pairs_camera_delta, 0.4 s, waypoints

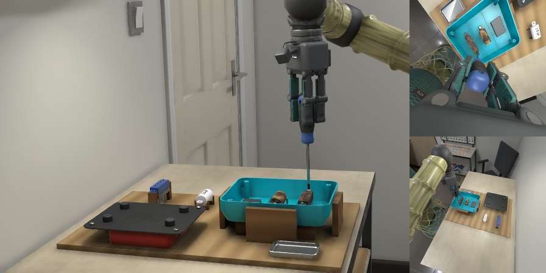R 212 -48 1376, 4 98 20, -42 -17 89, 31. Base. Camera 1339, -4 -98 -20

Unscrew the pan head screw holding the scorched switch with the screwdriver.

position x=-1 y=-9 z=-2 rotation rx=-0.1 ry=+0.2 rz=+0.2 grip=-31 | base forward=+1 left=+0 turn_left=+0.0
